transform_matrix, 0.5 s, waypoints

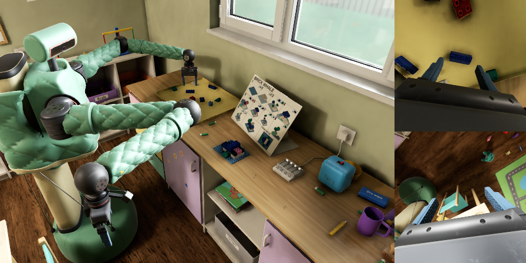R 259 -762 960, 0 0 -100, 0 -100 0, 110. L 789 467 794, 0 0 -100, -96 29 0, 75. Camera 420 -1373 1712, 18 79 -58, 97 -24 -3
right matrix: 1.000 0.000 -0.002 0.259 0.000 -1.000 0.000 -0.762 -0.002 0.000 -1.000 0.960; gripper: 0.110
left matrix: -0.288 -0.958 0.000 0.789 -0.958 0.288 -0.002 0.467 0.002 -0.001 -1.000 0.794; gripper: 0.075

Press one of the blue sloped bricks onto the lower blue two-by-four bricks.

left matrix: -0.272 -0.962 -0.003 0.789 -0.962 0.272 0.000 0.475 0.001 0.003 -1.000 0.785
